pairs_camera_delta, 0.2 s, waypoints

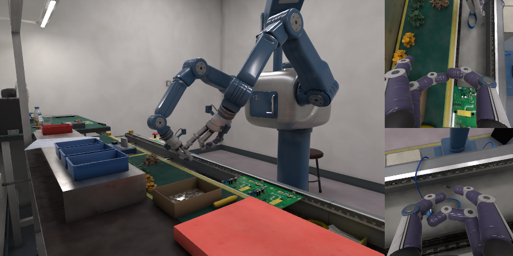R -26 149 1150, 56 74 38, 46 11 -88, 0, tips 0 -14 141, 12 16 146, -12 -22 98. L 46 68 861, -41 76 51, 78 0 63, 29, tips 0 6 126, 12 -74 147, -12 -6 129. Camera 394, -1 -99 -15

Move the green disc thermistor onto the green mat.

R: position x=+5 y=+8 z=+3 rotation rx=+0.4 ry=-2.2 rz=+1.6 thumb thumb_x=+0 thumb_y=+0 thumb_z=-1 index index_x=+0 index_y=+0 index_z=+0 middle middle_x=+0 middle_y=+0 middle_z=+0 | L: position x=+0 y=+0 z=+0 grip=-1 thumb thumb_x=+0 thumb_y=+0 thumb_z=+0 index index_x=+0 index_y=+0 index_z=+0 middle middle_x=+0 middle_y=+0 middle_z=-1
